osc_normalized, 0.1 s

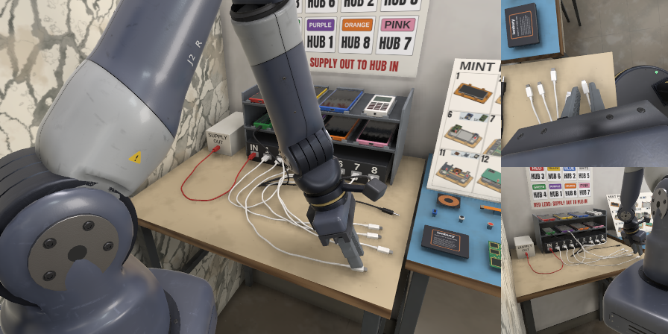R 288 -329 33, -11 -40 -91, -97 26 1, 20. Base. Camera -161 -204 471, 87 10 -49, 7 -100 -7

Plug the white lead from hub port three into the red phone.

[0.000, -0.002, -0.027, 0.000, 0.000, 0.000, 0.64, 0.000, 0.000, 0.000]
